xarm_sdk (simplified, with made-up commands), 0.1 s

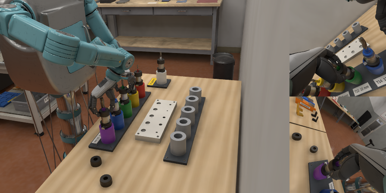R 324 -194 153, 0 1 -100, -76 -65 0, 39, tips 15 20 124, 24 73 125, 7 73 126. L 324 5 153, 0 -1 -100, -99 -16 0, 39, tips 15 -20 124, 24 -73 125, 6 -73 125. Base. Camera 805 -1008 702, -31 83 -47, 95 32 -6
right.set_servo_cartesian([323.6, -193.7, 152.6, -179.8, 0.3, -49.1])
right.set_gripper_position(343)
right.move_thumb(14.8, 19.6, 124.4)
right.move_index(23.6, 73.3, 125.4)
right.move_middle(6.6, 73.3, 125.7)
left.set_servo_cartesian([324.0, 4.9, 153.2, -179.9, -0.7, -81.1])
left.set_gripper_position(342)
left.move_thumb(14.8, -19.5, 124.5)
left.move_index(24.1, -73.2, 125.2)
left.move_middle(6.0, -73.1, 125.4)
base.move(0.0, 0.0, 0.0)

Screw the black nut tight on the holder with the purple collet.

right.set_servo_cartesian([323.5, -193.6, 152.0, -179.7, -0.1, -45.0])
right.set_gripper_position(187)
right.move_thumb(14.8, 25.5, 124.3)
right.move_index(23.7, 70.6, 125.0)
right.move_middle(6.6, 70.6, 124.7)
left.set_servo_cartesian([323.5, 5.0, 152.7, -179.9, -0.1, -77.0])
left.set_gripper_position(196)
left.move_thumb(15.7, -26.1, 123.0)
left.move_index(23.6, -72.0, 124.7)
left.move_middle(6.0, -71.8, 124.5)
base.move(0.0, 0.1, 0.0)
